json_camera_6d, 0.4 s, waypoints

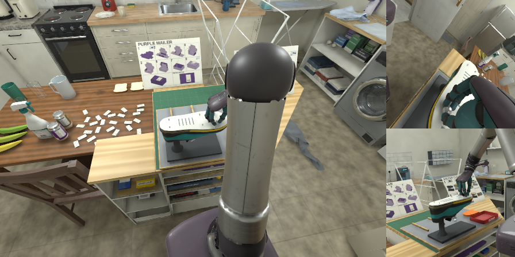R 97 -31 719, 1 65 76, -97 18 -14, 10, tips 16 34 124, 24 58 125, 5 59 125, -10 43 56, -22 42 51. Base. Camera 753, 0 -65 -76
{"arm": {"position": [0.097, -0.031, 0.719], "rotation": [0.228, 0.743, -0.630, -0.974, 0.179, -0.141], "gripper": 0.010, "thumb": [0.016, 0.034, 0.124], "index": [0.024, 0.058, 0.125], "middle": [0.005, 0.059, 0.125], "ring": [-0.010, 0.043, 0.056], "little": [-0.022, 0.042, 0.051]}, "base": [0.000, 0.000, 0.000]}

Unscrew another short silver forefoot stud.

{"arm": {"position": [0.097, -0.031, 0.720], "rotation": [0.881, 0.358, -0.310, -0.474, 0.663, -0.580], "gripper": 0.000, "thumb": [0.013, 0.044, 0.121], "index": [0.023, 0.053, 0.124], "middle": [0.005, 0.054, 0.123], "ring": [-0.010, 0.043, 0.056], "little": [-0.021, 0.042, 0.051]}, "base": [0.000, -0.001, 0.000]}
